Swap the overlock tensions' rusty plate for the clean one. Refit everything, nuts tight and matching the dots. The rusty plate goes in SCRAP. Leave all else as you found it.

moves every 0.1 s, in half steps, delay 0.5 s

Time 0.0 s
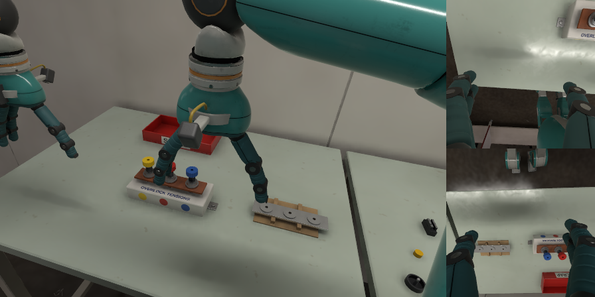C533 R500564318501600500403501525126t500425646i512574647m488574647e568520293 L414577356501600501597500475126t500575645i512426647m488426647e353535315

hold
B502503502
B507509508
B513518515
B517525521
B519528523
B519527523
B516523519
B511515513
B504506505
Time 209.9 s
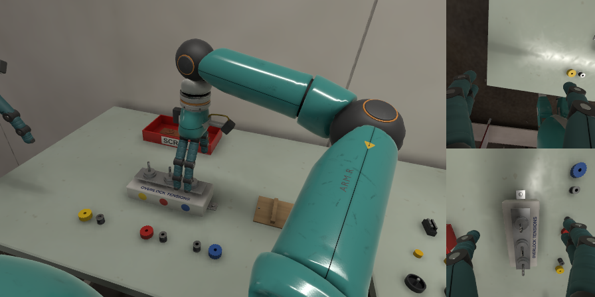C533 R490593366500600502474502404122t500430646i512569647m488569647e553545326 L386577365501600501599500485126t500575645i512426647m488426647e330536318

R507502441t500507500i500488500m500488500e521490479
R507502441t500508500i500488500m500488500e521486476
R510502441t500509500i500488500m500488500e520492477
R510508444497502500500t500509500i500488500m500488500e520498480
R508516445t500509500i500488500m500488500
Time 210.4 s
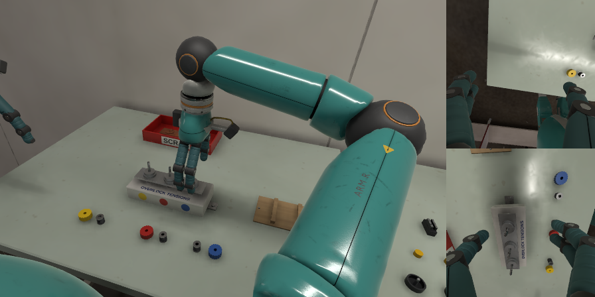C533 R491591355500600502474502404089t500444646i512550647m488549647e559543322 L387577365501600501599499485126t500575645i512426647m488426647e330536318

R506530455t500509500i500488500m500488500
R504544468t500511500i500489500m500489500
R503554482t500512500i500495500m500495500
R502558493t500512500i500495500m500496500
R500554497t500512500
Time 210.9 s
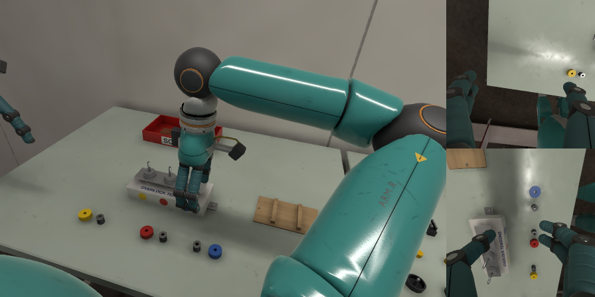C533 R493592339500600501473501404059t500456646i512533647m488532647e565542315 L387577365501600501599499485126t500575645i512426647m488426647e330536318

R500548500t500502499i500496499m500496499
R498536501498500501500t500506498i500493498m500494498
R500524500t500502500i500499500m500499500
R500512500t500508498i500497499m500497499
Rt500511497i500494498m500494498
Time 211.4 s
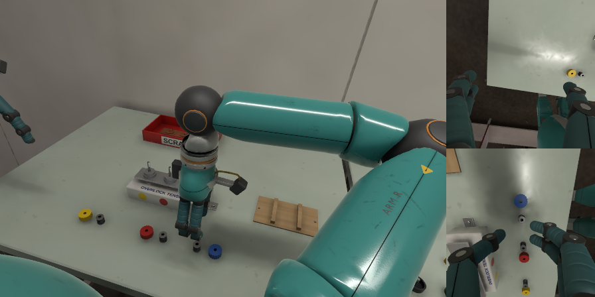C533 R494604333500600501473501404034t500470646i512522647m488521647e567547315 L386577365501600501599500485126t500575645i512426647m488426647e330536318

Rt500500501i500502500m500502500
Rt500497502i500504502m500504502
R500502500t500498502i500503502m500503502
R501512502i500499500m500499500e497496500
R501524502i500499500m500499500e498504501
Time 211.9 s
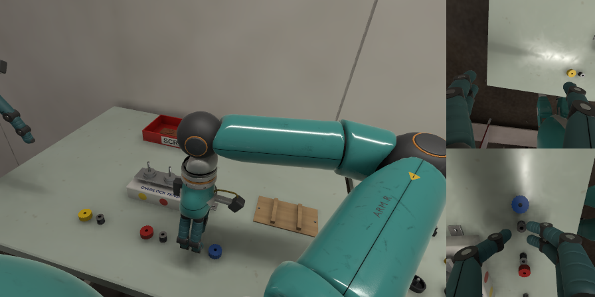C533 R494612333500600500473500404019t500480644i512516646m488516645e567552316 L387577365501600501599500485126t500575645i512426647m488426647e330536318

R503526500t500504499i500497499m500497499
R502522499t500500501i500501500m500501500
R500512500
Rt500498501m500501501
hold
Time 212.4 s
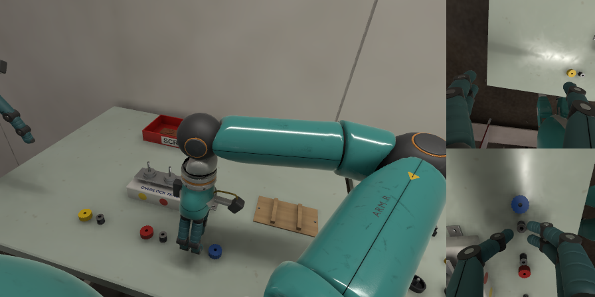C533 R494614333500600500473500404018t500482645i512517646m488517646e567552316 L386577365501600501599500485126t500575645i512426647m488426647e330536318

hold
Rt500506500i500496501m500495500
hold
Rt500506500i500496500m500495500
Rt500502499i500498499m500499499
